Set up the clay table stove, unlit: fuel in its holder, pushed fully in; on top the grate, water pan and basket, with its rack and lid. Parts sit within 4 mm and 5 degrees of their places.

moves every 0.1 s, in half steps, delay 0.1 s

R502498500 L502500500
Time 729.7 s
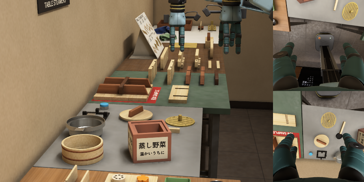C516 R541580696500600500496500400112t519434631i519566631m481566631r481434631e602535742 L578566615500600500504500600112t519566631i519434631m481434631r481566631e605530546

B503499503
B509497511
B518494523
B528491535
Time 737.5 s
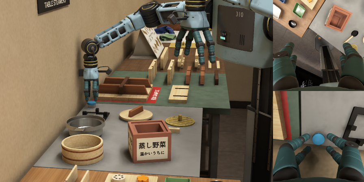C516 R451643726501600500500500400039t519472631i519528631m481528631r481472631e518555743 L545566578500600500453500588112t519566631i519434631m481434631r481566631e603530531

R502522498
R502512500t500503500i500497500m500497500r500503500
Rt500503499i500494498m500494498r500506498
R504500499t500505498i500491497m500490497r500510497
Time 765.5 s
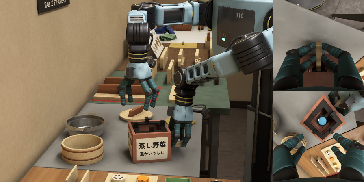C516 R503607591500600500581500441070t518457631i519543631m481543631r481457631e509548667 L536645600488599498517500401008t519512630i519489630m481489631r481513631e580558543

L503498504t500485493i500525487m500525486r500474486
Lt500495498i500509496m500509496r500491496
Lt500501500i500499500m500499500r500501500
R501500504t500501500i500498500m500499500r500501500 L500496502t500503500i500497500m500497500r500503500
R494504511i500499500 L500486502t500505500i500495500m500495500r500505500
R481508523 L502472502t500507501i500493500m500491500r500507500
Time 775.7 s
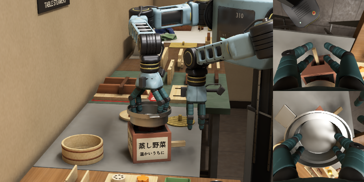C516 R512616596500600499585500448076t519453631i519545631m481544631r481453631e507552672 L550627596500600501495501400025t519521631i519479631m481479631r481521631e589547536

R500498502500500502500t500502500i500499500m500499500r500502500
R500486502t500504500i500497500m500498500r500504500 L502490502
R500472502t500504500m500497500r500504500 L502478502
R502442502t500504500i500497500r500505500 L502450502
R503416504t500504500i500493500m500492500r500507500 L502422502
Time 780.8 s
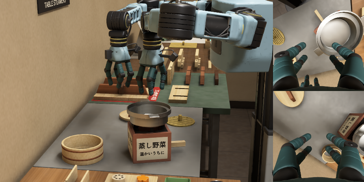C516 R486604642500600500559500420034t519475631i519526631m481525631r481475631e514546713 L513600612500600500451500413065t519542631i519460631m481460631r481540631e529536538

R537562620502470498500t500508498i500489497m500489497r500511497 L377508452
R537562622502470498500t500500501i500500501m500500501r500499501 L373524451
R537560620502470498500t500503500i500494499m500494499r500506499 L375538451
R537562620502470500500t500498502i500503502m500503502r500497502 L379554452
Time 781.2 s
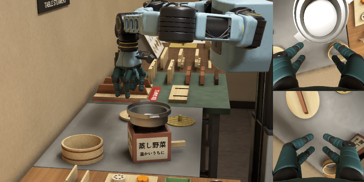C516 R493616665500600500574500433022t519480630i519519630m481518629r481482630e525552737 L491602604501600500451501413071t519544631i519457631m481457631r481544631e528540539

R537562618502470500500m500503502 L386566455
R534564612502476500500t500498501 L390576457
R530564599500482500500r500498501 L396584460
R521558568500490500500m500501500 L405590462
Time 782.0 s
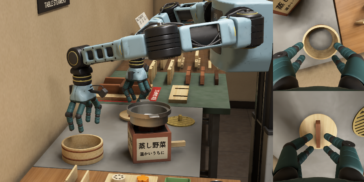C516 R501635691500600500586500448025t519479631i519521631m481521631r481479631e541555752 L458628592501600500451501413071t519544631i519456631m481457631r481544631e521554553

hold
hold
hold
hold
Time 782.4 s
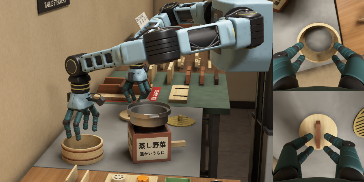C516 R501635691500600500586500448025t519479631i519521631m481521631r481479631e541555752 L457631591500600500451500413071t519544631i519456631m481457631r481544631e521555553

hold
hold
R502500498
L504498497
R502498498
R502498498
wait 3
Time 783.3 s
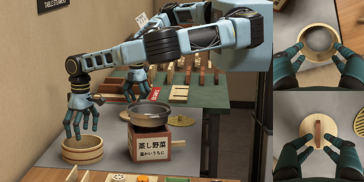C516 R501635691500600500586500448025t519479631i519521631m481521631r481479631e541555751 L457631591500600500451500413071t519544631i519456631m481457631r481544631e521555553

L502506500
L502516500
L502530500
L502542500
L502546500
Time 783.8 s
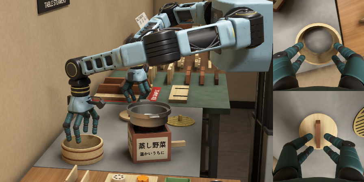C516 R501635691500600500586500448025t519479631i519521631m481521631r481479631e541555751 L457634591500600500451500413071t519544631i519456631m481457631r481544631e520556553

L504544499t500505500i500494500m500494500r500506500
L504532497t500509500i500490500m500490500r500509500
L504522499
Li500495500m500495500r500505500
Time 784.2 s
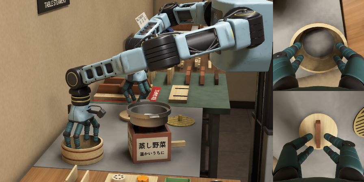C516 R501635691500600500586500448025t519479631i519521631m481521631r481479631e541555751 L457642591500600500451500413083t518550631i519451631m481451631r481549631e520560556

Lt500504500i500495500m500496500r500505500
L502504498t500504500i500494500m500495500
L502502498t500505500i500493499m500494499r500506499
L502488498t500505499i500492499m500493499r500507499
L504466499500504500500t500506499m500492498
L510426500500518500500i500491498m500491498r500508499e499456480
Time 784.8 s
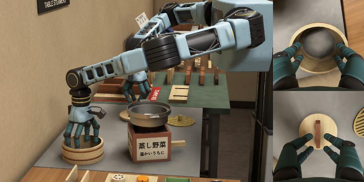C516 R501635691500600500586500448025t519479631i519521631m481521631r481479631e540555751 L458642591500600500451500413083t518550632i519451632m481451632r481549632e520560556

L519390505500538500500t501507499i500490498r500509499
L530366508500558500500i500489498m500490498r500510498
L536356511500574500500t501508498i500488497m500489497
L545354513500582500500t501509498i500487497m500488497r500511497
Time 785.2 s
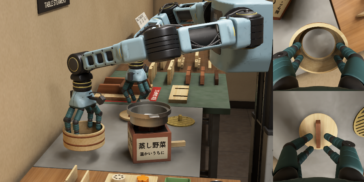C516 R501635691500600500586500448025t519479631i519521631m481521631r481479631e541555751 L460624592499600500433499426083t518550632i519451632m481451632r481549632e522549548

L553358514500586498500i500486497m500487497r500512497
L571366513500586498500t501510498m500486497
L589378512500586498500t501510497i500485496r500513497
L613402509500586498500t501511497i500484496m500485497r500514497
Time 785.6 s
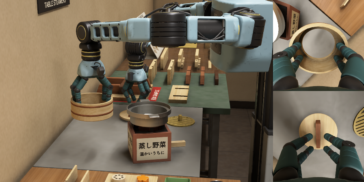C516 R501635691500600500586500448025t519479631i519521631m481521631r481479631e541555751 L468603594499600500408499461083t518550632i519451632m481451632r481549632e525541543

L630428506500586498500t501512497i500483496m500484496r500515496
L644460502500586498500i500482495m500483496
L650486501500584498500t501513497r500516496e552496445
L646512499499576496500i500481495m500482496r500517496e549506450
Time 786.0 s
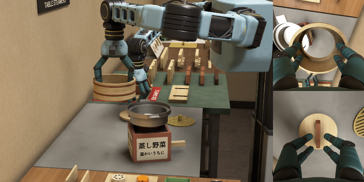C516 R501635691500600500586500448025t519479631i519521631m481521631r481479631e541555751 L491589596498600500401499516083t518550631i519451632m481451632r481549632e536536531

L634530501499562496500t501514496i500480494m500481495r500518495e542510459
L595542499499540496500i500479494
L557544501t501515496i500478494m500479494r500519495
L524532500r500520495
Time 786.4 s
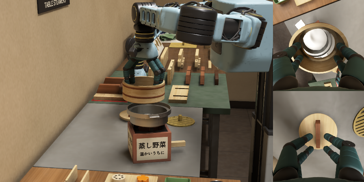C516 R501635690500600500586500448025t519479631i519521631m481521631r481479631e541556751 L510593596499600500411499546083t518550631i519451632m481451632r481549632e541537526

Lt501516497i500477494m500478494
Lt501517496i500476493m500477493r500521494
Li500475493m500476493r500522494
Lt501518496
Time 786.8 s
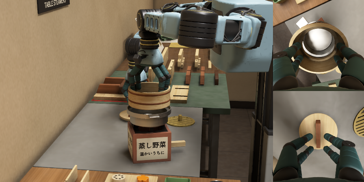C516 R501635690500600500586500448025t519479631i519521631m481521631r481479631e540556751 L512597596500600500413500549083t518550631i519451632m481451632r481550632e541539525

Lt501518495i500473492m500475492r500523493
Lt501519495m500474492r500524493
L500500500502500500500i500472491m500473492
L500504500508500497500i500471490m500472491r500525492
L502508500512500496500t501520494i500470490
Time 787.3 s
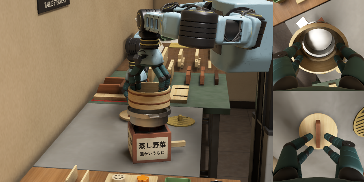C516 R501635691500600500586500448025t519479631i519521631m481521631r481479631e541556751 L512597596500600500413500549083t518550632i519451632m481451632r481550632e541539525

L502510498510500496500m500471490r500526491
L502512498508500497500t502521494i500469489m500470490r500527491
L502514498506500497500t502522494i500468489
L502512498506500497500i500467488m500469489r500528491
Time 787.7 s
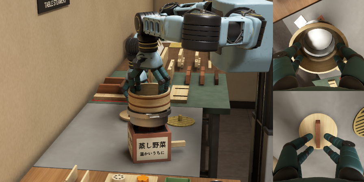C516 R501635690500600500586500448025t519479631i519521631m481521631r481479631e541556751 L512600596503600506413500549083t518550632i519451632m481451632r481550631e543541523

L499508494t502523493m500468489r500529491
L499504494500500500500i500466487m500467488r500530490
L499504496496500503500t502524493i500465487
L502504500494500503500t502524492i500464486m500466487r500531489
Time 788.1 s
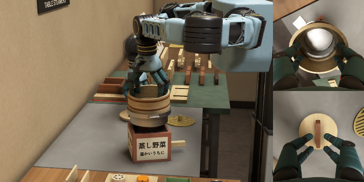C516 R501635690500600500586500448025t519479631i519521631m481521631r481479631e541556751 L512601595504600507413500549083t518550632i519451632m481451632r481550632e544542523

L505504503493500505500t502525492m500465487
L505504505493500505500i500463486r500532489
L505506505493500505500t502526492i500462485m500464486r500533488
L505508503494500503500t502526491i500461484m500463485
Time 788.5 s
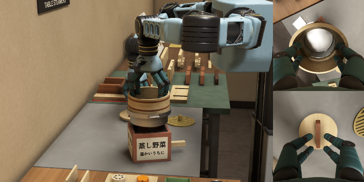C516 R501635691500600500586500448025t519479631i519521631m481521631r481479631e540556751 L512602595501600504413499549083t518550632i519451632m481451632r481550632e543542523

L505510503494500503500t502527491m500462485r500534487
L505510503i500460483
Li500459483m500461484r500535487
L502500500t502528490i500459482m500460483r500536486
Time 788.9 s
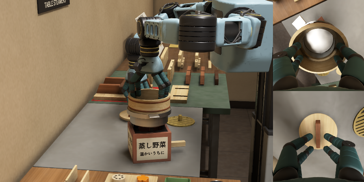C516 R501635691500600500586500448025t519479631i519521631m481521631r481479631e540555751 L512603596500600500413500549083t518550632i519451632m481451632r481550632e541542525

Lt502529490i500458481
Li500457481m500459483r500537486
Lt502530489i500457480m500458482r500538485
Li500456480
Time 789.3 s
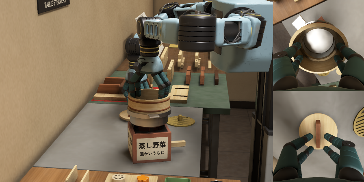C516 R501635691500600500586500448025t519479631i519521631m481521631r481479631e540556751 L512603596500600500413500549083t518550632i519451632m481451632r481549632e541542525

Lt502531489i500456479m500458481r500539484
Lt502526491i500462484m500464485r500534487
L502500500502500500500t501504499i500492498m500493498r500507498
Lt500499499i500500499m500500499r500500499
L502490498t500497499i500503499m500503499r500498499
L502474498t500495500i500505500m500505500r500496500
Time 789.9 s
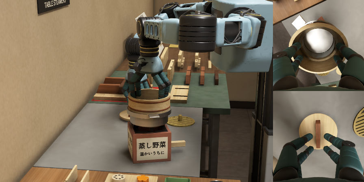C516 R501635691500600500586500448025t519479631i519521631m481521631r481479631e540556751 L512603596500600501413500549082t518550631i519451631m481451631r481549632e541542525

L504444499500506502500t500487500i500512500m500512500r500488500
L505412503500514502500t500487500i500513500m500513500r500488500
L514396522500532502500t500488500i500512500m500512500r500489500
L524402551500552500500t500488500i500512500m500512500r500488500
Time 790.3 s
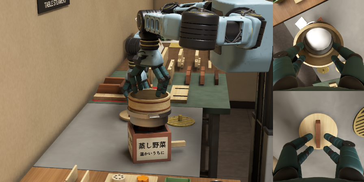C516 R501635690500600500586500448025t519479631i519521631m481521631r481479631e540556751 L512593596499600501415499553058t518536631i519463631m481462631r481538631e542537525

L539440579500570500500t500488500i500512500m500512500r500488500
L546490600500580498500t500489500i500512500m500512500r500488500e434478571
L551532607500582500500t500495500i500505500m500505500r500494500
L552554609500582500500t500497500i500505500m500505500r500494500
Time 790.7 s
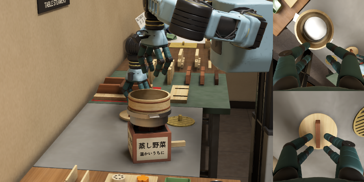C516 R501635691500600500586500448025t519479631i519521631m481521631r481479631e540555751 L518584609500600501442499581031t518523631i519476631m481476631r481526631e532533535

L553566607500582500500t500496499i500506498m500506498r500493498
L553570607502584500500t500491497i500513496m500513496r500487496
L551572605502584500500t500501500i500501500m500501500r500499500
L551572603502582500500t500503501i500497501
